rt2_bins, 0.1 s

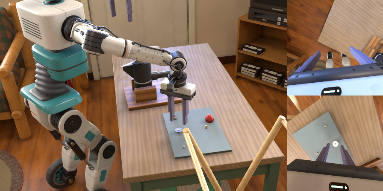R 152 -691 77, 0 0 -100, -29 96 0, 45. L 441 -11 280, 0 0 -100, 0 -100 0, 128. Base. Camera -701 -1515 924, 54 66 -52, 74 -67 -8

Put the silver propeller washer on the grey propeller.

0 128 128 121 128 128 128 164 128 128 128 128 128 128 0 128 128 128
